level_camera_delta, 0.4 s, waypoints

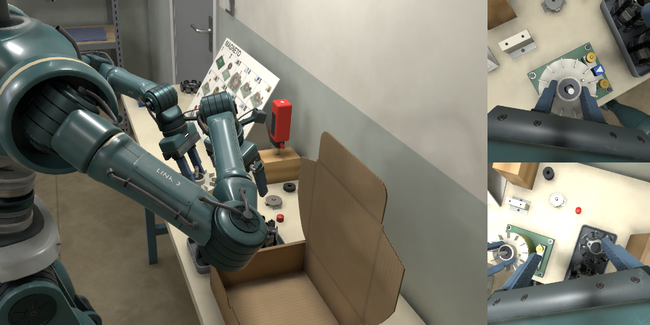R 12 575 943, 24 93 28, 76 0 -65, 110. L -102 642 1070, 37 92 -14, -36 0 -93, 41. Base. Camera 720, 1 49 87, 100 -3 0

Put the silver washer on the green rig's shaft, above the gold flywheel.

R540548560503500498446 L484475509500489501515 B500500500
